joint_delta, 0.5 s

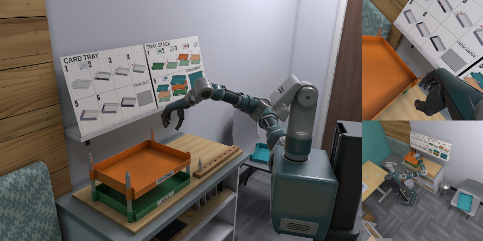R joints 112 75 -83 111 76 -77 40, 533 -314 1040, 16 1 -99, 98 -6 16, 34, tips 15 22 124, 21 71 126, 4 71 126, -13 72 122, -28 74 110. Torso joints 541. Base. Camera 172 913 1566, 23 -90 -36, -97 -25 0

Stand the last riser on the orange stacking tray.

R455691519644652621270501t500500500i500500500m500500500l499500500 B500500500
